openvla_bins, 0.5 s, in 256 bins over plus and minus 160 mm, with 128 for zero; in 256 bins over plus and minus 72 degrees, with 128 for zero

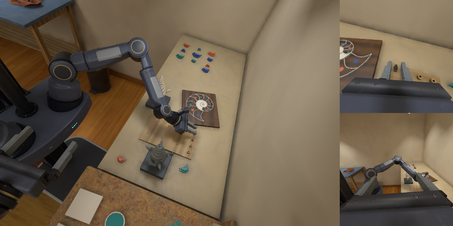R -296 65 447, 26 -71 66, 95 31 -4, 110. L 133 92 983, 76 45 47, -9 79 -61, 25. Base. Camera 875, 14 -59 -79

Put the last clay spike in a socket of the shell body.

128 128 128 128 128 128 255 133 136 138 128 128 128 0 128 128 128
